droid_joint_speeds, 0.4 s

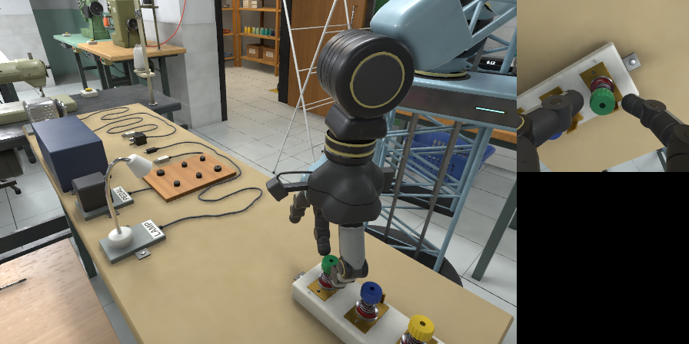R joints -46 55 -59 111 62 53 88, 673 36 88, 0 -1 -100, -69 -73 1, 41, tips 0 -33 175, 30 108 169, 0 31 177, -30 110 168. Torso joints 522. Camera 1019 171 438, -68 -55 -49, -63 78 0

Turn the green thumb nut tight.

[-0.01, -0.02, -0.02, 0.00, -0.02, 0.01, 0.01, 0.72, 0.000, 0.005, 0.003, 0.000, 0.021, -0.018, 0.000, -0.003, 0.003, 0.000, 0.023, -0.019, 0.000]
